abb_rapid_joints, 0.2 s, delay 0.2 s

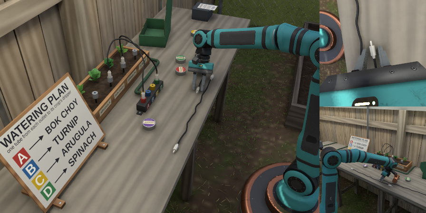R joints 17 3 109 22 82 55, 615 -80 867, -10 41 -91, 97 22 -1, 28. Camera 187 1104 1778, 36 -68 -64, -88 -47 0
MoveAbsJ [16.6,2.6,109.0,21.6,82.1,54.9], vmax, fine, tool0;
g_MoveTo 28.3;

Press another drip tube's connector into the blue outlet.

MoveAbsJ [16.7,2.5,109.4,22.0,81.7,54.5], vmax, fine, tool0;
g_MoveTo 0.3;
